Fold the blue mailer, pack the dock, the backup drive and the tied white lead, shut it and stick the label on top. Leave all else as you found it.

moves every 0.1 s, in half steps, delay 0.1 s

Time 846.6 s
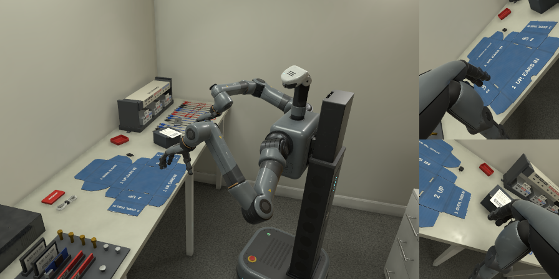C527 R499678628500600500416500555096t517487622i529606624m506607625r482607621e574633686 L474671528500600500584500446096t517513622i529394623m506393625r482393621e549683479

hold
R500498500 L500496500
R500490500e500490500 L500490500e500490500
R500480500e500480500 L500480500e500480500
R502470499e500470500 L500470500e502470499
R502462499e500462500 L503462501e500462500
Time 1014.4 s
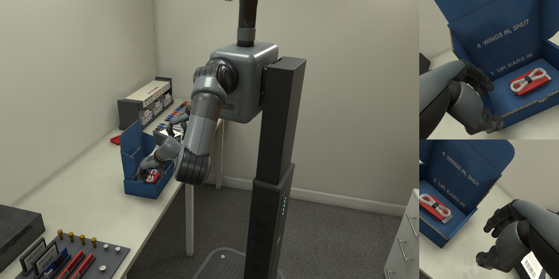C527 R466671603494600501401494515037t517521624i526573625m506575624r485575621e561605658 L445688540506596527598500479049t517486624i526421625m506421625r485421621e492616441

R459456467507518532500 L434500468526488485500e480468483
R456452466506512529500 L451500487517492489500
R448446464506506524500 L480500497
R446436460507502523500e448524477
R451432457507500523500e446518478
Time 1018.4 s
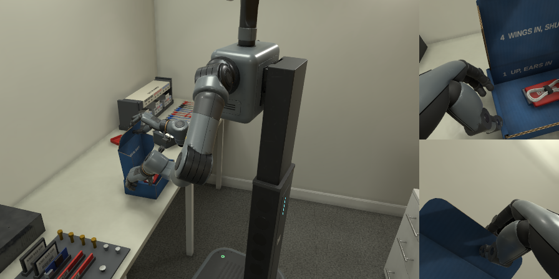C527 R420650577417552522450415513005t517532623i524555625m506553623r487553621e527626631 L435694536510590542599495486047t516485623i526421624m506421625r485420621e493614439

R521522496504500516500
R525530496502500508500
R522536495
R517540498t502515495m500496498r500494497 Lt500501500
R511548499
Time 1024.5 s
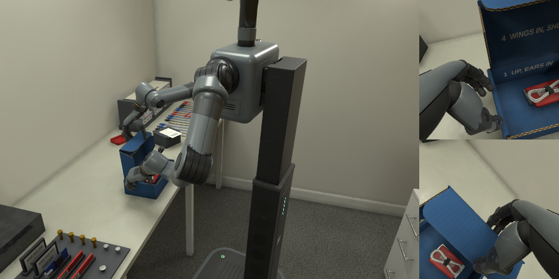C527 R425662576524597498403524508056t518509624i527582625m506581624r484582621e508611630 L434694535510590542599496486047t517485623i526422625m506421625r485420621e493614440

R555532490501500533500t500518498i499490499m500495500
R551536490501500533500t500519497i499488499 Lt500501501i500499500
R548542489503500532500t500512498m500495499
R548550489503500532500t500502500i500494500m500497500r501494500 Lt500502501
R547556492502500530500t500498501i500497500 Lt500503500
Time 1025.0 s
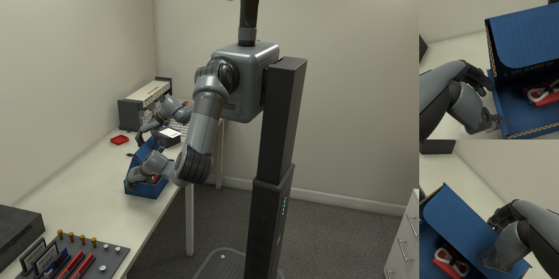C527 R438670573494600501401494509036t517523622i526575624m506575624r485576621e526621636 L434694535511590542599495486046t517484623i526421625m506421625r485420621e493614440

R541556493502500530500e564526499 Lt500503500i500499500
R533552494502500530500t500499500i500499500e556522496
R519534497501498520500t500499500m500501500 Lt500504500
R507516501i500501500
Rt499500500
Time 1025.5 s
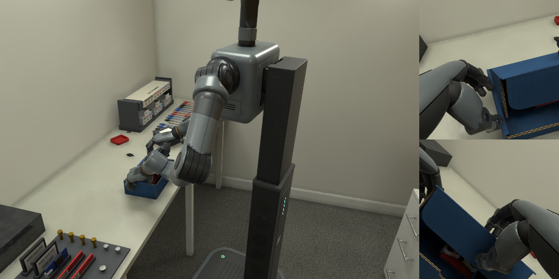C527 R446680571471596503405471507041t518517623i526574624m506575624r485570621e541628635 L435694535511590542599495486046t517484623i526421624m506421625r485420621e492614439

Lt500505501
R499506503501500502500t499500500
R507514501501502511500t499500500
R515524499500502518500
R519532497500500518500t499500500 Lt500505501
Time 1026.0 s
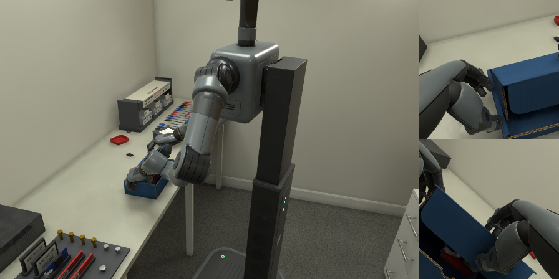C527 R447682570466594503406466508044t517515624i526576624m506575624r485570621e543629635 L434694535511590542599494486047t517484624i526422624m506421625r485420621e492614439

R515534499501500511500m500501500
R504532500499500494500 Lt500506500i500498501
R496526502499500480500i500499501
R504520500499500480500 Lt500507500
R519518497500500487500
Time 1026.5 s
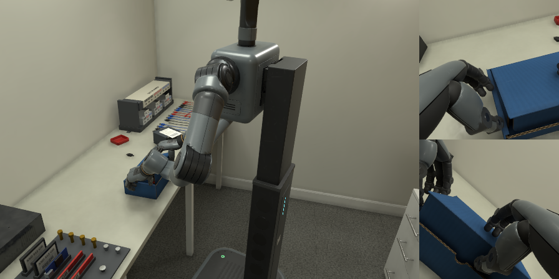C527 R450689569468595503406467508048t517512624i526576625m506577624r485570621e546631632 L435694535511590542599495486050t517487624i526421625m506421625r485420621e492614439

R519530497500500496500e506502499
R513538498499500503500t500499500i500502499m500502500r499510500 Lt499502500
R504532500t500497500i500504499m500504500r499511500 Lt500501500i500499500
R502520499i500505499m500504500 Lt500495500i500502500m500502500
R498514501500500500500i500502500m500503501 Lt500491499i500505499m500503499
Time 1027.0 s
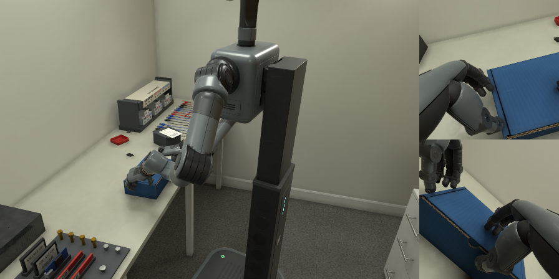C527 R454696569469595503405469508050t516513624i527580624m506580624r484579621e547632631 L434694535510590542599495486050t517488624i526421625m506421625r485420621e493614439

R498514501 Lt501489499
R496510502m500502501 Lt500490499
Lt500493499i500504500
Lt500496500m500499501
Lt500498500i500502500
R496500502t500502500i500498500m500499501r500498500 L504508503t500497500i500505500m500501500r501509500
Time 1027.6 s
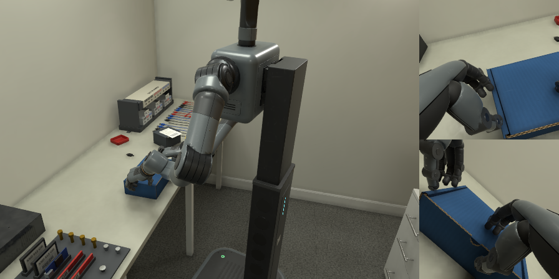C527 R454697569468595503406468508053t516512624i527581625m506582624r484581621e547632630 L435694535511590542599495486045t517484623i526422624m506423624r485420621e492614439

R501466502t501504500m500500501 L507472501t501491499i499509499m500504499
R505430506t501512499i500494500m500497500e507484528 L510436502497502499500t501483498i499514499m500506499
R518436536501508506500t501519497i499490499m500494499e523480536 L504440500496516502500t501482496i499512498m500507499r500504500
R528464569505516513500t500497500i500501500m500498500e542480535 L502472499494530505500t501485496i499510498m500507499r500505500
R525486570505516511500i500504500e543482527 L498492501495528507500t499506502i500498502m500502501r500505500
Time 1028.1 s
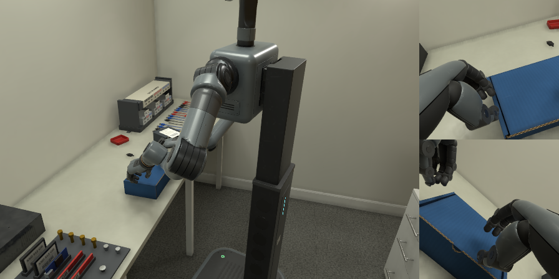C527 R456686574466594505407466512032t517526622i526573624m506577624r485579621e550630635 L436685535513591539598495478016t518466620i525436623m506430623r485430621e489607435

R511496539503510505500 L496498502499514503500t499508504i500498503m500503502
L497502499500504500500i500498502m500503501
Rt500499500 Lt500498500i500503499m500501499
R499500498 L501500497t500500501i500500499m500502500
Lt500501500i500499500
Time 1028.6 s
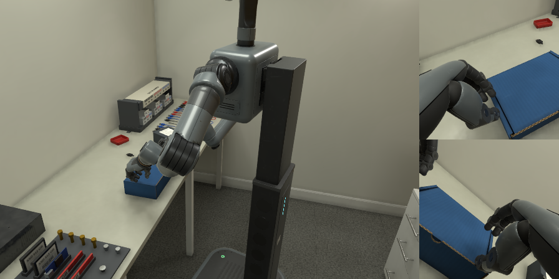C527 R459685581463593509409462517048t517515623i526579624m506579625r485579621e556627639 L435684535515592536595497469019t517470623i525436624m506434624r486435621e484603435

L501500502t500501500
R501500502 L500500500
R507496519502504504500 L498498501498510501500
R518492545504510507500 L498498501496522505500
R526490570504516512500 L496496502496530506500
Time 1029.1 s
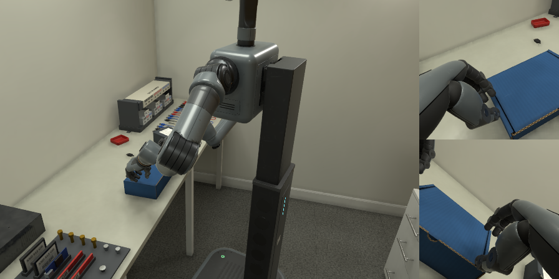C527 R460684584462592511410460518048t517515623i526579624m506579625r485579621e557627639 L435684535516593534593497464020t517471623i525435625m506435625r486435621e483602434

R528490587505520515500e542474526 L498496501496532505500
R529488593506522517500e539470527 L496494502494534505500
R529488593506522517500e537470524 L494494501495534507500
R529490593507522514500e538470521 L494494501495536507500
R529490593507522514500e534472519 L496494502495538507500
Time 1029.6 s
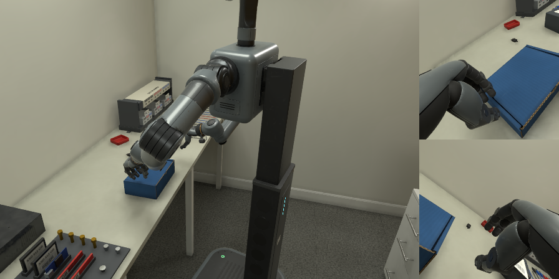C527 R467681608452585523421447532048t517515623i526579624m506579625r485579621e568620646 L435683535519595524578500438020t517471623i525435625m506435625r486435621e472593435

R529488593507522514500e531472516 L496494502493538508500
R529488593507522514500e528472515 L496494500493536508500
R527488592506522517500e524474512 L496492502495536507500
R528490591506522517500e521476510 L496494502494536505500
R519498587507520514500 L496494500494536505500
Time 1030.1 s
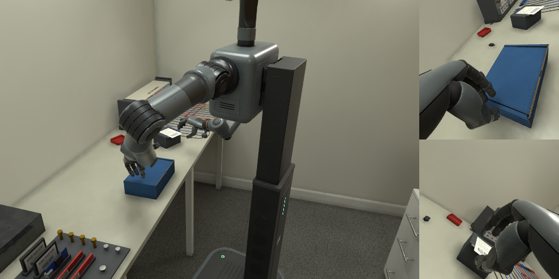C527 R475677633447576538437435542048t517515623i526579624m506579625r485579621e576612650 L434681535518598512552500414020t517471623i525435625m506435625r486435621e460582440

R504510579505516511500 L496494500495536507500
R480532566503510505500 L496494502495536507500
R458552555 L499494503495536507500
R462544535 L496494502493536508500
R482518514500500500500 L496496502493538508500
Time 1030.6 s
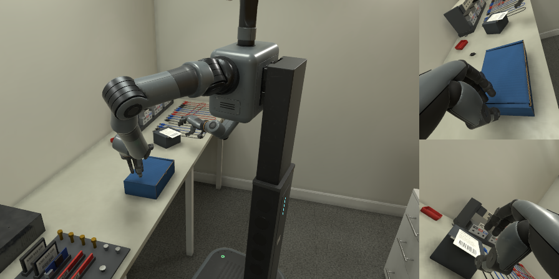C527 R471684652446571546446429546048t517515623i526579624m506579625r485579621e574613650 L433680535513599501520498402020t517471623i525435625m506435625r486435621e448569450

L498494501493538508500
L500494500492536506500
R502500499 L499496498494524505500
L497498499496510502500
hold
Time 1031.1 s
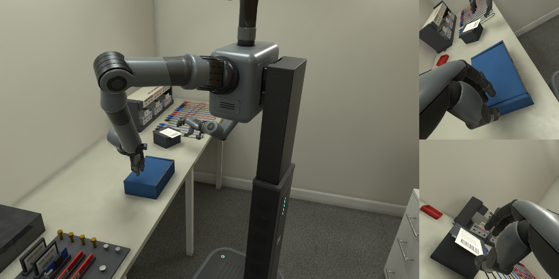C527 R470685653446571546446429546048t517515623i526579624m506579625r485579621e572614650 L432679535506600492492493401020t517471623i525435625m506435625r486435621e438557465

hold
hold
hold
R502500499
R504498498 L503498501
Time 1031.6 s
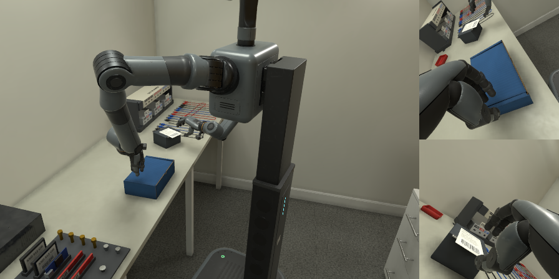C527 R470685653446571546446429546048t517515623i526579624m506579625r485579621e572614650 L432679535506599492491492401020t517471623i525435625m506435625r486435621e437556466

hold
hold
hold
R485518510t500503500i500497500m500497500r500497500
R470538520t500505500i500495500m500495500r500495500
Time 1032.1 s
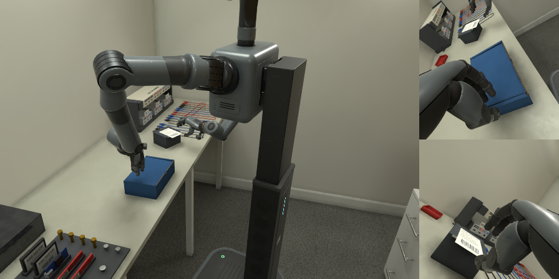C527 R470685653446571546446429546047t517515623i526579624m506579625r485579621e572614650 L432678535506599492491493401020t517471623i525435625m506435625r486435621e437556466

R464542523500498500500t500505500m500495500
R464538523t500504500i500496500m500495500r500495500
R467526523t500504500i500496500m500495500r500495500
R471514522i500496500m500495500r500495500e469506500
R485506514t500504500i500496500m500495500r500495500
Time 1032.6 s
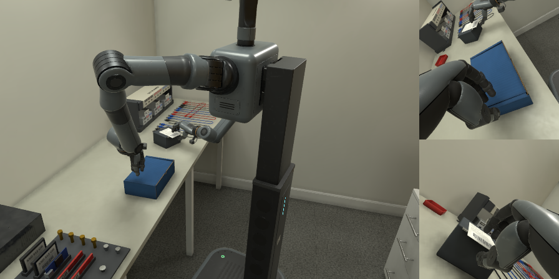C527 R461694659446571545446429545033t517521623i526572624m506570625r485571621e564620647 L432678535506599492491492401020t517471623i525435625m506435625r486435621e437556466

Rt500504500i500496500m500495500r500495500
R500500500t500504500i500496500m500495500r500495500
Rt500504500i500496500m500495500r500495500
Rt500504500i500496500m500495500r500495500
Rt500504500i500496500m500495500r500495500
